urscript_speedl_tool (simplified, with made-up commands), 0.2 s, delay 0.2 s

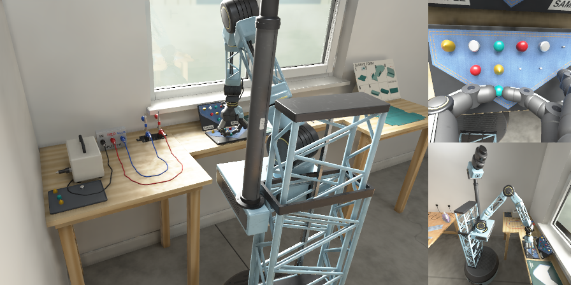R 115 749 1570, 4 99 16, 90 -10 41, 8, tips 0 -18 158, 30 102 173, 0 14 160, -30 109 169. Base. Camera 773, 1 46 89, 100 -3 0

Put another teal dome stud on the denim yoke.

speedl(in_tool([-0.002, 0.001, -0.005, 0.00, 0.00, 0.00]), a=5)
rq_move(234)
set_thumb([0.000, -0.008, 0.000])
set_index([0.000, 0.000, 0.000])
set_middle([0.000, 0.007, 0.001])
set_ring([0.000, 0.000, 0.000])
set_base([0.000, 0.000, 0.00])
